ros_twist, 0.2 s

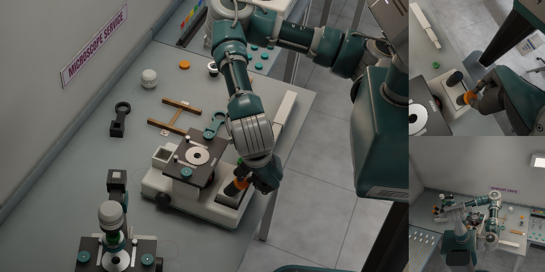R 319 27 157, 42 -13 -90, -89 -24 -39, 2, tips 15 34 124, 16 58 126, 7 43 74, -10 41 66, -21 39 59. Base. Camera 385 862 1186, 3 -68 -73, -99 -9 5

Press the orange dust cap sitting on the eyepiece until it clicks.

twist: {linear: {x: 0.000, y: 0.000, z: 0.000}, angular: {x: 0.00, y: 0.00, z: 0.00}}
gripper: {position: 0.001}
thumb: {thumb_x: -0.004, thumb_y: -0.003, thumb_z: 0.001}
index: {index_x: 0.001, index_y: -0.004, index_z: 0.000}
middle: {middle_x: 0.000, middle_y: 0.000, middle_z: 0.000}
ring: {ring_x: 0.000, ring_y: -0.006, ring_z: 0.000}
little: {little_x: 0.000, little_y: 0.000, little_z: 0.000}
cmd_vel: {linear: {x: 0.000, y: 0.000}, angular: {z: 0.00}}
